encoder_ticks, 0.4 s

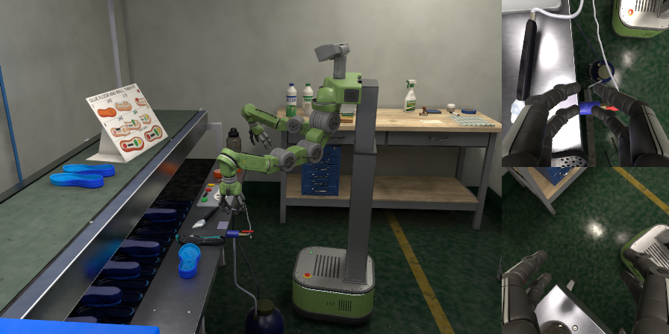R joints 9 10 80 18 50 -165 -87, 509 -359 91, -26 -34 -90, -80 60 0, 106, tips 18 -61 147, 18 61 147, -18 60 147, -18 -60 147. L joints 52 37 39 33 82 -163 27, 437 601 71, 1 -20 -98, -100 -5 0, 17, tips 19 18 146, 18 -14 147, -18 -15 146, -18 17 146. Torso joints 583. Base. Camera -48 2258 869, 22 -92 -33, -97 -23 -1
2151,2162,2958,2255,2620,170,1063,106,18,-61,147,18,61,147,-18,60,147,-18,-60,147,2641,2472,2496,2420,2979,195,2359,17,19,18,146,18,-14,147,-18,-15,146,-18,17,146,583,0,0,2048

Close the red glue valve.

2151,2163,2956,2256,2620,170,1062,106,18,-61,147,18,61,147,-18,61,146,-18,-61,147,2777,2478,2549,2291,3037,215,2381,3,19,11,147,18,-7,147,-18,-7,147,-18,11,146,583,0,0,2048
